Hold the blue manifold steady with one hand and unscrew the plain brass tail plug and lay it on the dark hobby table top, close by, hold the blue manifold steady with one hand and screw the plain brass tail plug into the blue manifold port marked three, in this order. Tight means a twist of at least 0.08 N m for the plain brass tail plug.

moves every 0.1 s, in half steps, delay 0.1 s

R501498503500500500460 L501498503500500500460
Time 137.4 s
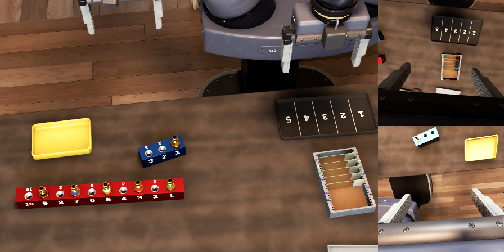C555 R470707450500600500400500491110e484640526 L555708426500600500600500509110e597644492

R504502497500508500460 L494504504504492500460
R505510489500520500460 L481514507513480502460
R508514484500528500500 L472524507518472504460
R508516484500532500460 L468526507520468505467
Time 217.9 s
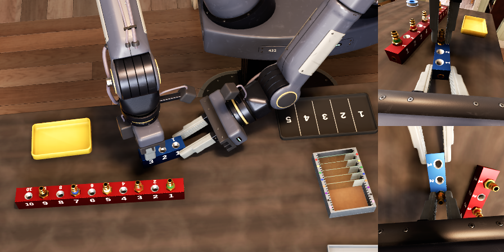C555 R477759416501600500525500403016e459662482 L491764422415541468465500594030e582676461

R502498501500618500500
R502500501500618500500
R502500501499620502500
R502498501500616500500
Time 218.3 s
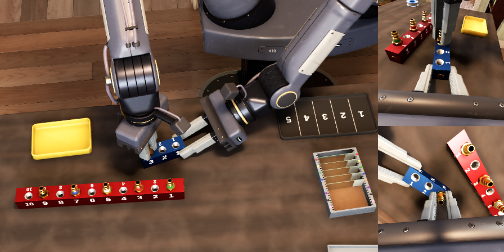C555 R477759416501600500445500416016e464660482 L491764422415541468464500593030e582676461

R502500501500620500500
R502498501500618500500e517492493
R502498501500620500500
R502500501500620500500
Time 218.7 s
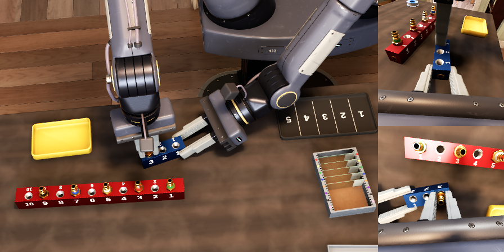C555 R477759416501600500401501485016e468657481 L491764422415541468464500593030e582676461

R502500501500618500500
R502498501500618500500
R500498500500618500500
R500498500500618500500e515496492
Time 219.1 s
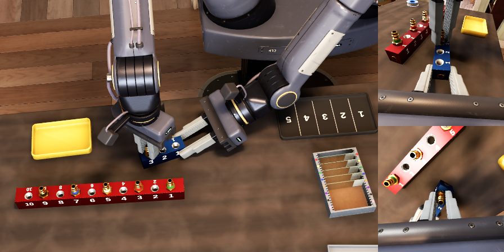C555 R477759416500600499423501563016e473654480 L491764422415541468464500593030e582676461

R499500502500620500500
R499500502500618500500
R501498503502610501510
R501498503502572501509
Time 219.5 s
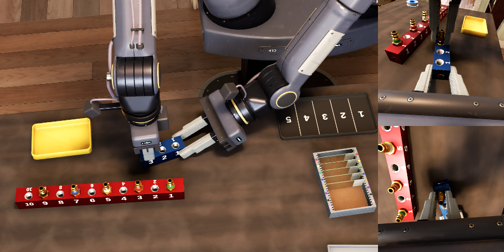C555 R477759415500600500495500600016e476653479 L491764422415541468465500593030e581676461

R501498503499530502500
hold
R502498501500492500500
R502498501500454500500
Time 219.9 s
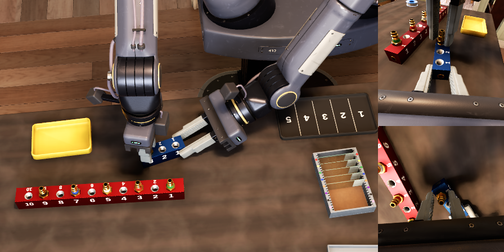C555 R477759416500600499517501599025e479652478 L491764422415541468465500594030e582676461

R502498501500410500500
R501498503500384500500
R501498503500384500500e473512505
R503498504500382500500
